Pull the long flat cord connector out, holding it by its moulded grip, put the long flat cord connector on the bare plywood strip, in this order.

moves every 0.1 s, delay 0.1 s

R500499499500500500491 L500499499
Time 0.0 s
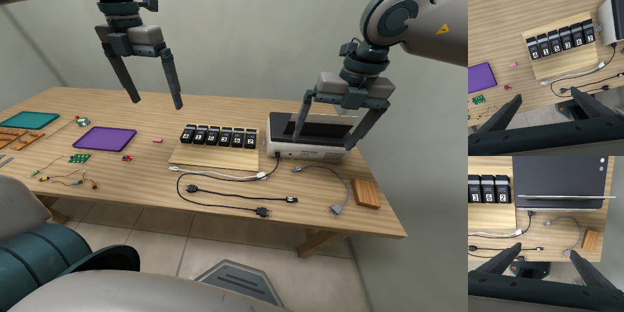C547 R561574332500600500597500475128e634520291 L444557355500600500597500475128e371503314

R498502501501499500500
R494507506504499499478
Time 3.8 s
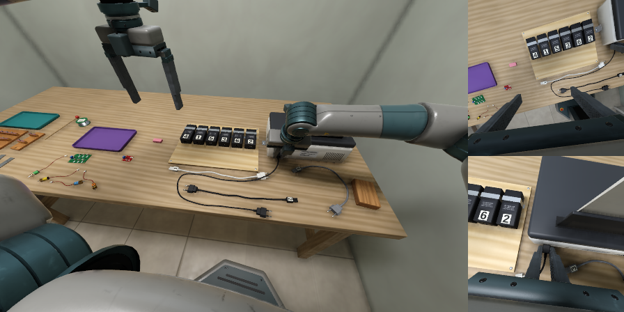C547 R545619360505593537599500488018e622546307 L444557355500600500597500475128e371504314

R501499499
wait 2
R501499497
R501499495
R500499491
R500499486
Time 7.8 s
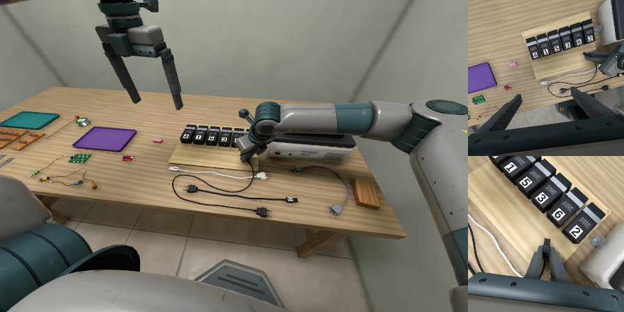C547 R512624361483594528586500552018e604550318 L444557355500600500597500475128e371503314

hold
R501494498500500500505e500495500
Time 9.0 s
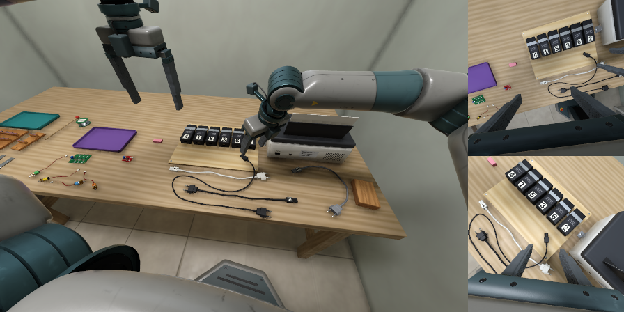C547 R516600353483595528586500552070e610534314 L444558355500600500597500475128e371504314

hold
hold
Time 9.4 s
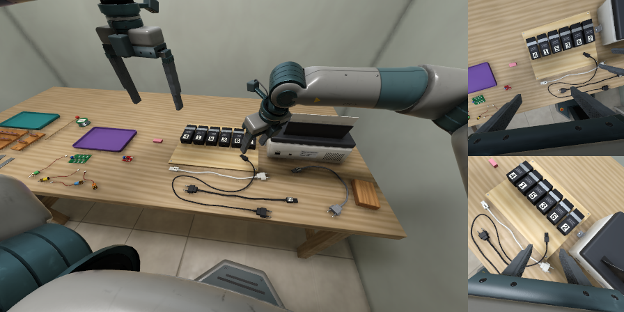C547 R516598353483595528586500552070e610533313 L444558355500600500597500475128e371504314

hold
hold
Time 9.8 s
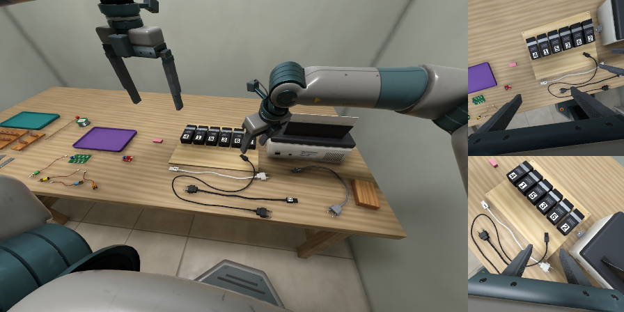C547 R516598353483595528586500552070e610533313 L444558355500600500597500475128e371504314

hold
hold
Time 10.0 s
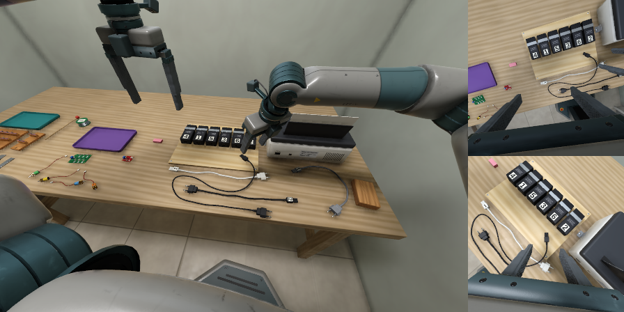C547 R516598353483595528586500552070e610533313 L444558355500600500597500475128e371504314

done
